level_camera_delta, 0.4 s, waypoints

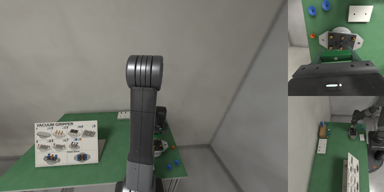R 103 605 473, 0 100 0, -97 0 -25, 75. Base. Camera 1601, 0 49 87, 100 0 0

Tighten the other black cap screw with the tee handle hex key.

R499504500500523500490 B500500500
